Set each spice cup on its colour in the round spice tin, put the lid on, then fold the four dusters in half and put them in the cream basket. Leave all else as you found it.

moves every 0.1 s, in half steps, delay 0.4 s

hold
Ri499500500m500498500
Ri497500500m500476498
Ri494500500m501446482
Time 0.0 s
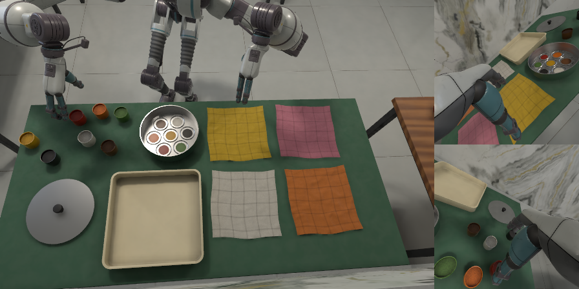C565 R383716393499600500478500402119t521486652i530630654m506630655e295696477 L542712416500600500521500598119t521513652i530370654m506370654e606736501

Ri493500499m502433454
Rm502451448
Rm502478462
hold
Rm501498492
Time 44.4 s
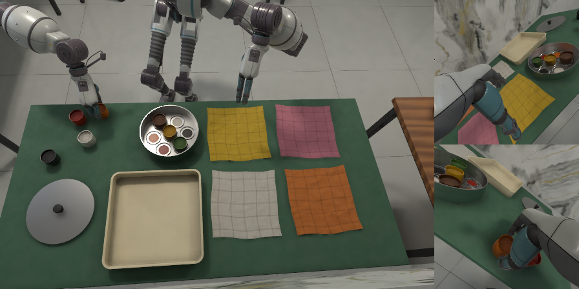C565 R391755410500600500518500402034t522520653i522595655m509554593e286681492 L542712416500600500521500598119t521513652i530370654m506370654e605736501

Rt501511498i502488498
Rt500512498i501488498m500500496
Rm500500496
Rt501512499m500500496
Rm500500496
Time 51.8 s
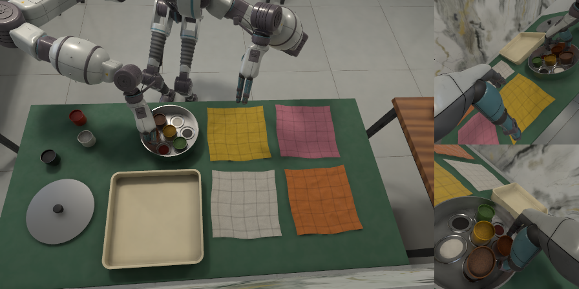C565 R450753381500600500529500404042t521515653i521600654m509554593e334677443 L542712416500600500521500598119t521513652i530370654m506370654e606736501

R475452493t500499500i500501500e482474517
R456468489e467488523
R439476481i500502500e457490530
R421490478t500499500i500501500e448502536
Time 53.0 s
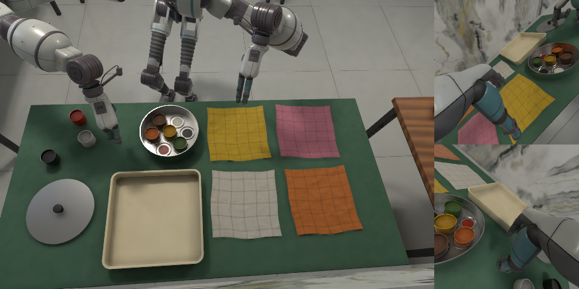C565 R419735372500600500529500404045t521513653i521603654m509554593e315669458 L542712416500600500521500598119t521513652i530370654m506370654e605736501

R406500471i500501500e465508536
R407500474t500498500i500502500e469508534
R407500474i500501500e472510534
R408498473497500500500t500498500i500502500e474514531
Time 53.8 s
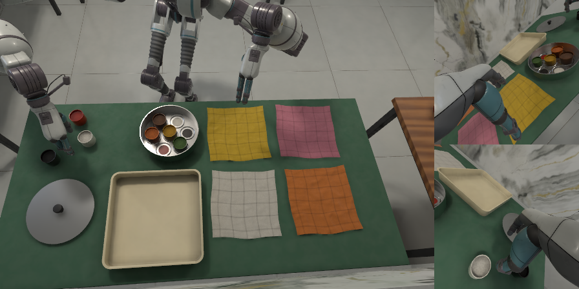C565 R378735361500600501529500404050t521510653i521606654m509554593e298674474 L542712416500600500521500598119t521513652i530370654m506370654e606736501

R447524487
R467526490
R484526495
R494522498
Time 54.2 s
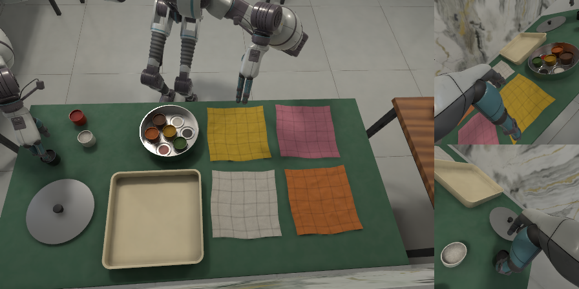C565 R359736356500600500529500404053t521508653i521608654m509554593e294676479 L542712416500600500521500598119t521513652i530370654m506370654e606736500

R498514499
hold
hold
hold
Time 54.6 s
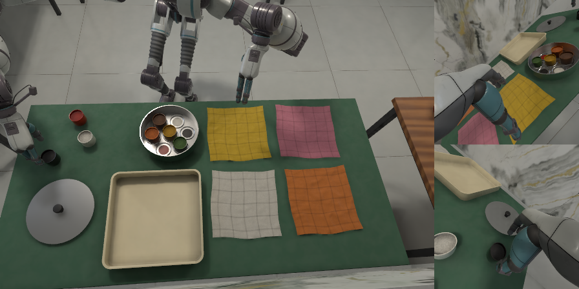C565 R353741354500600500529500404054t521507653i521609654m509554593e293680481 L542712416500600500521500598119t521513652i530370654m506370654e606736501

R502504501
R500508500t500501500i500499500
R500516500e501498498
R500522500t500502500i500498500
R500528500t500503500i500497500
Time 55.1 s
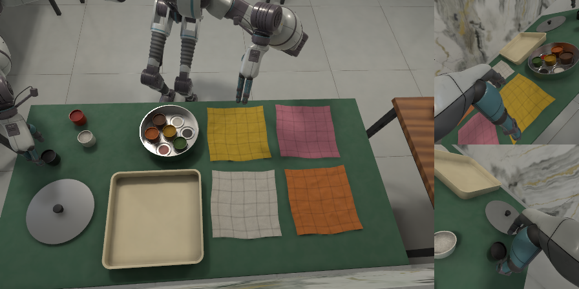C565 R353742354500600500529500404054t521507653i521609654m509554593e293681481 L542712416500600500521500598119t521513652i530370654m506370654e606736501

R498534499t501507500i501493500m500500497
R498534499t500502500i500498500m500500501
R500532500t500504500i500496500m500501500
R499528502t500499500i500501500m500500502
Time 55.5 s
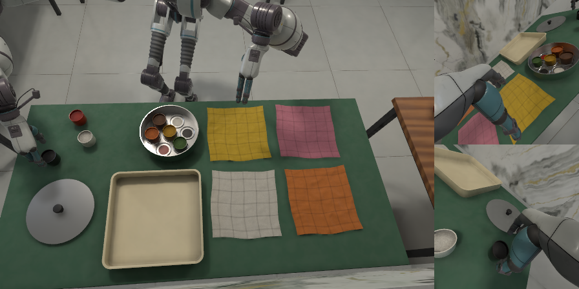C565 R353746354500600500529500404052t521508653i521608654m509554593e293681480 L542712416500600500521500598119t521513652i530370654m506370654e606736501

R500524500500502500500
R500516500t500499500
R500510500
R500504500
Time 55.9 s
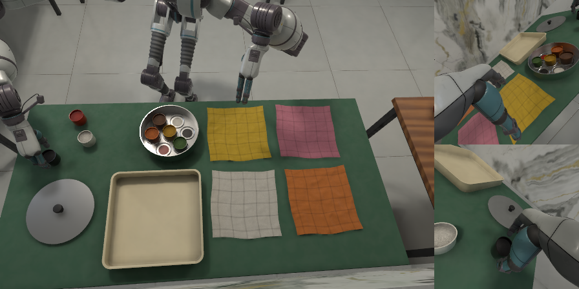C565 R352753354500600500529500404046t521513653i522603654m509554592e293685480 L542712416500600500521500598119t521513652i530370654m506370654e606736501

R500502500
hold
hold
Rt500504500i500496500
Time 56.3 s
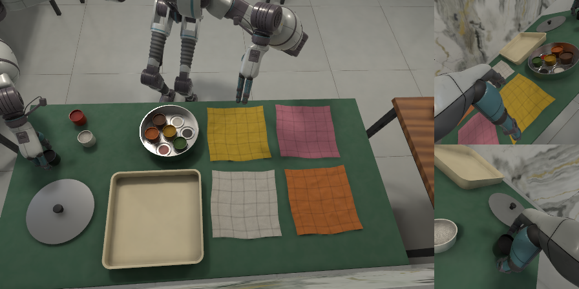C565 R352756354500600500528500404047t522512653i522604654m509554593e293687480 L542712416500600500521500598119t521513652i530370654m506370654e606736501

Rt500505500i500495500
Rt500505500i500495500
Rt500504500i500495500
Rt500504500i500495500
Rt500504500i500495500
Rt500504500i500495500
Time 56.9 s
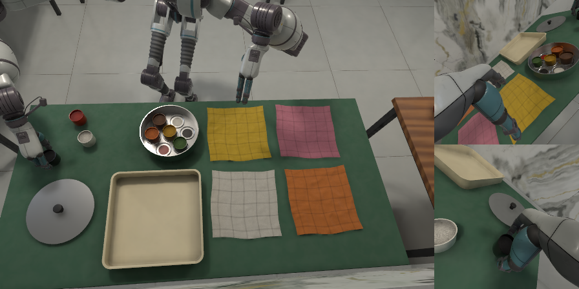C565 R352757354500600500528500404041t522515653i522600654m509554593e293687480 L542712416500600500521500598119t521513652i530370654m506370654e606736501

Rt500504500i499500500
Rt500499500i499500500
Rt500504500i500495500m500500499
Rt500508499i501490499m500499496
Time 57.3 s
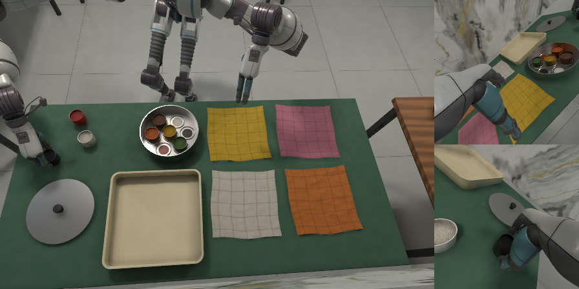C565 R352757354500600500528500404034t522520653i522595655m509554593e293687480 L542712416500600500521500598119t521513652i530370654m506370654e606736501

Rt501511498i502488498
Rt501511498m500500496
Rt501513498i502488498m500500496
Rm500500496
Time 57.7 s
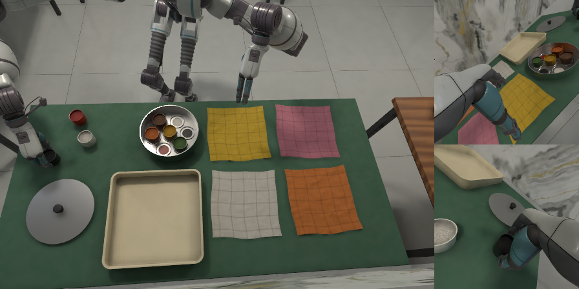C565 R352757354500600500528500404033t521521653i521594655m509554593e293687480 L542712416500600500521500598119t521513652i530370654m506370654e606736501

Rm500500496
Rm500500496
R500496500
R500490500m500500496e501490498
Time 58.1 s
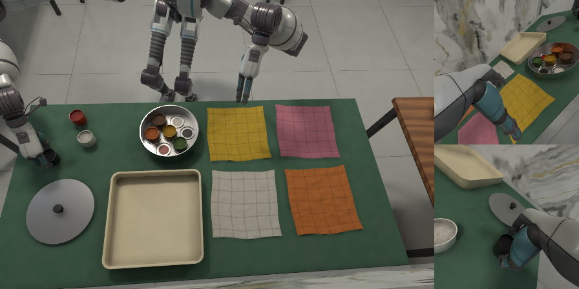C565 R352757354500600500528500404031t521521653i522592654m509554587e293687480 L542712416500600500521500598119t521513652i530370654m506370654e606736501

R500478500e501486498
R502466501e500486500
R502452501m500502498e498480506
R500444500500498500500e500476503
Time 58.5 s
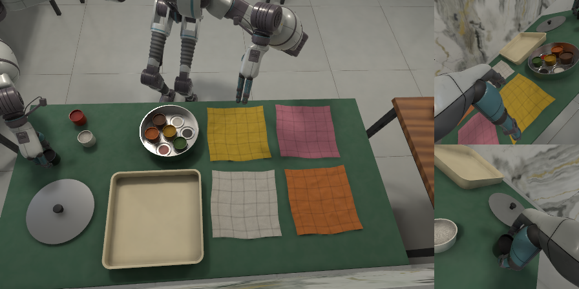C565 R352756354500600500528500404031t521521653i522592654m509554583e293687480 L542712416500600500521500598119t521513652i530370654m506370654e606736501

R500438500e502476501
R503442502e500480503
R515448504e504476498
R531456509
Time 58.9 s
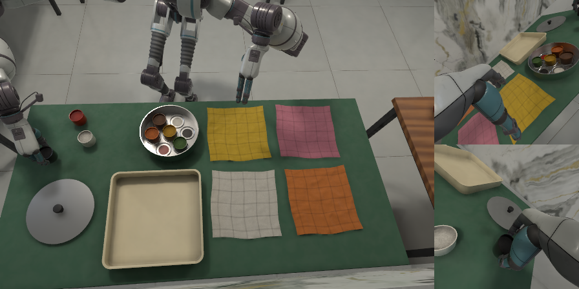C565 R353748354500600500528500404032t521521653i522592654m509555579e293684480 L542712416500600500521500598119t521513652i530370654m506370654e606736500

R552470514
R571484519
R584492521e516488479
R592498525e519482479
